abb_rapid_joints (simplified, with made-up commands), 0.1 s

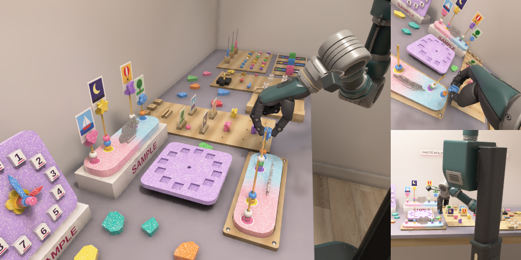R joints -8 9 -30 133 -33 -101 53, 370 -105 927, 5 -2 -100, 83 -56 5, 12, tips 15 34 124, 23 61 125, 7 61 125, -10 42 56, -22 41 51. Torso joints 801. Base. Camera 669 381 1255, -20 -83 -52, -97 23 1
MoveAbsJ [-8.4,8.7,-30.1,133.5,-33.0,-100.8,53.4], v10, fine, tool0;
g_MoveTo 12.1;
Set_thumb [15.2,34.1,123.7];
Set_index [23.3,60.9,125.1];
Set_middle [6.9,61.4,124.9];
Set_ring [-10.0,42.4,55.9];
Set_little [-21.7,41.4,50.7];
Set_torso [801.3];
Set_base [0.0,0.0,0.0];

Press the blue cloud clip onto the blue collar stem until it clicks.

MoveAbsJ [-8.7,8.8,-30.0,133.2,-33.0,-100.3,53.7], v20, fine, tool0;
g_MoveTo 0.2;
Set_thumb [18.2,60.7,112.1];
Set_index [20.8,46.2,120.0];
Set_middle [5.4,48.4,118.9];
Set_ring [-10.1,42.7,55.6];
Set_little [-21.3,41.4,50.6];
